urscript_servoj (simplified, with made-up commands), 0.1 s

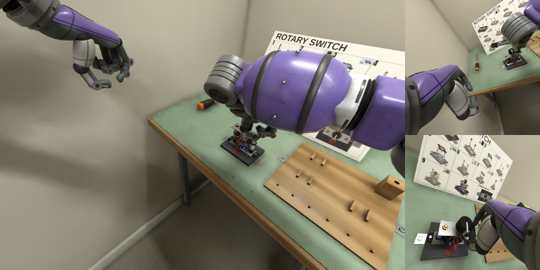R joints 124 -2 -96 76 62 -108 123, 562 48 66, 3 -4 -100, 66 -75 5, 7, tips 17 31 106, 18 63 108, 6 44 74, -10 40 65. L joints 95 92 -29 128 92 -85 33, 401 335 235, 0 0 -100, -100 7 0, 7, tips 18 -31 107, 18 -63 108, 6 -43 74, -10 -40 66. Torso joints 366. Base. Head 25 42. Camera 181 36 394, 67 31 -67, 42 -91 0
right: servoj([2.1581, -0.0384, -1.6823, 1.3293, 1.0744, -1.8774, 2.1448])
right: rq_move(236)
right: set_thumb([0.017, 0.031, 0.106])
right: set_index([0.018, 0.063, 0.108])
right: set_middle([0.006, 0.044, 0.074])
right: set_ring([-0.010, 0.040, 0.065])
left: servoj([1.6500, 1.6128, -0.5054, 2.2286, 1.6107, -1.4895, 0.5760])
left: rq_move(237)
left: set_thumb([0.018, -0.031, 0.107])
left: set_index([0.018, -0.063, 0.108])
left: set_middle([0.006, -0.043, 0.074])
left: set_ring([-0.010, -0.040, 0.066])
set_torso([0.366])
set_base([0.000, 0.000, 0.0000])
set_head([0.4358, 0.7339])

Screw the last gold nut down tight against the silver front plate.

right: servoj([2.1762, 0.0635, -1.6911, 1.5057, 1.0120, -1.7509, 1.9774])
right: rq_move(235)
right: set_thumb([0.018, 0.031, 0.107])
right: set_index([0.018, 0.064, 0.108])
right: set_ring([-0.010, 0.040, 0.066])
left: set_middle([0.006, -0.044, 0.074])
set_base([0.000, 0.000, -0.0001])
